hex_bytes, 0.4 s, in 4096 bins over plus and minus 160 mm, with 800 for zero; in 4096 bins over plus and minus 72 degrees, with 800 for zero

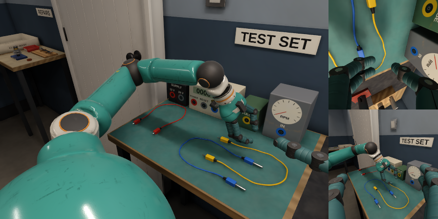R 245 229 287, -23 7 97, 97 -3 23, 126, tips 0 -75 146, 12 74 147, -12 74 147. L 241 423 556, 56 83 -1, 66 -45 60, 28, tips 0 23 146, 12 -22 147, -12 -22 147. Base. Camera 514, -2 51 86, 100 5 0

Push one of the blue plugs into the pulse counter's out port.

8008008008008008000008008008008008008008008008007B76BC8A1A9F96874BC6A800800800800800800800800800800800800
